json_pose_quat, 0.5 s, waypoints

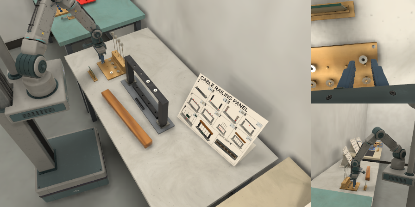R 411 322 53, 0 0 -100, -23 97 0, 30. Base. Camera 350 -1079 1220, 19 60 -77, 95 -31 0
{"arm": {"position": [0.411, 0.322, 0.053], "rotation": [0.002, -0.117, 0.993, -0.001], "gripper": 0.030}, "base": [0.000, 0.000, 0.000]}

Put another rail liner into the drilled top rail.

{"arm": {"position": [0.411, 0.322, 0.030], "rotation": [0.002, -0.117, 0.993, 0.000]}, "base": [0.000, 0.000, -0.001]}
